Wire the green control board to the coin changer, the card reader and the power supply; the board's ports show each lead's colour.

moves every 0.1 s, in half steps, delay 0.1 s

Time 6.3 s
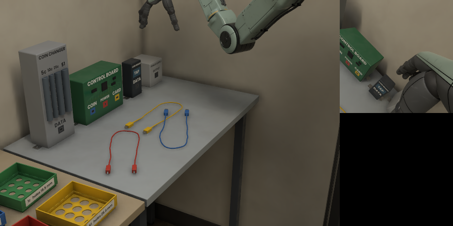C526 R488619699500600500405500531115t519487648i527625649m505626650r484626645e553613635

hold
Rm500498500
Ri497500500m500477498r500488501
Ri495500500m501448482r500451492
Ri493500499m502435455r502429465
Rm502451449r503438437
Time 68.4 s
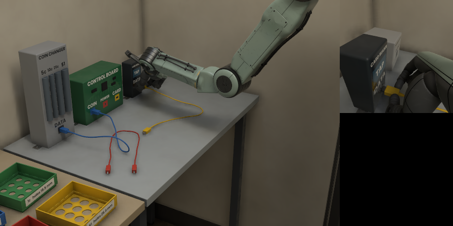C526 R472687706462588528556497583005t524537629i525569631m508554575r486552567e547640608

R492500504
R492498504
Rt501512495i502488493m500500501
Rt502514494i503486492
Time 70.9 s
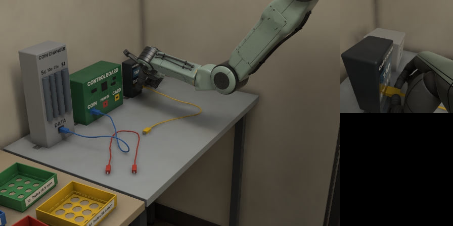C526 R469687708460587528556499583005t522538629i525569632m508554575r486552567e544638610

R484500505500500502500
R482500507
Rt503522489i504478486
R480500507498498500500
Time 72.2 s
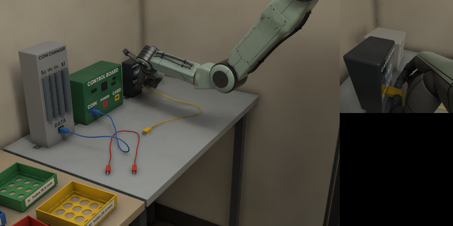C526 R468687708459587527556500583004t519539628i525570632m508554575r486552567e544637611

R490500503
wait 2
R494500502t503511495i502488493
R498500500t500501500i500499500
R500500500t500499500i500501500
hold
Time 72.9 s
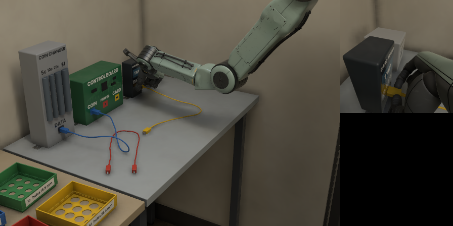C526 R469687708459587527556500583005t519538628i525570632m508554575r486552567e545638610

R500502500t500499500i500501500
Rt500498500
Rt500494500i499505499m500500501r500500501
Rt502491500i498511498m500499506r500498505
Rt503491500i498513498m500499507r500499506
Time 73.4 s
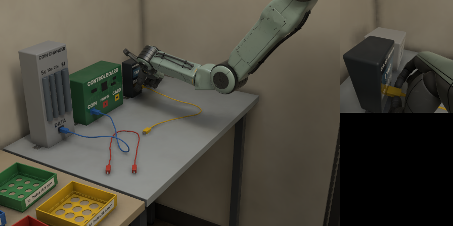C526 R469687708459587527555500583012t519534629i525574632m508554576r486552568e545638610

Rt502495500i498508499m500500507r500499506
R502496498t501500500i499502500m500500507r500499506
R510482493t500498500i499502500m500500506r500499505
R519470487500498500500t500495501i499505500m500499505r500498505
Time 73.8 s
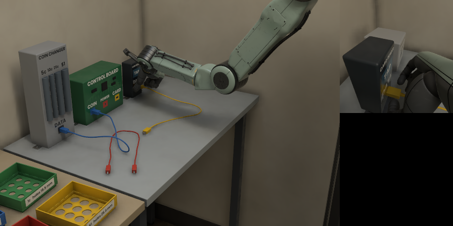C526 R469687708459587527556500583022t521528629i522584631m508553585r486550576e545638610

R524466469500484500500t500495500
R523470451500470500500t501498500
R522482435500458498500
R520492425500448498500
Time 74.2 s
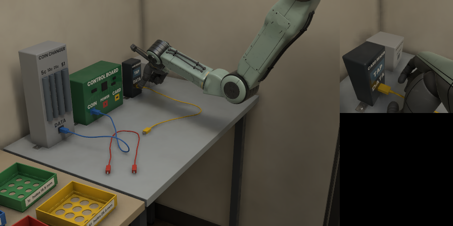C526 R474680699456587520542500591029t522523629i522589631m508552589r486548579e553644604

R517498423500444500500
R515500423500444500500
R513504423500444500500
R511506423498444500500
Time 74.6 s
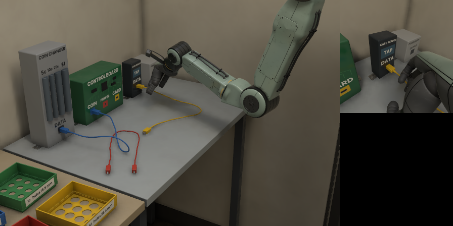C526 R478680679453588499497499600028t522523629i522589631m508552589r486548579e570653592

R511506423498446500500
R511506423500446500500
R511510421500444500500
R511510421498444500500
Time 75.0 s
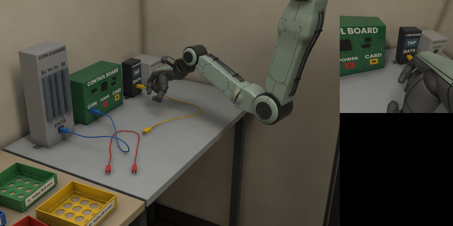C526 R480681663456588483462499593028t522523629i522589631m508552589r486548579e577654587

R509510421498444500500
R509510421498444500500
R508510431498452500500
R505512442498460500500
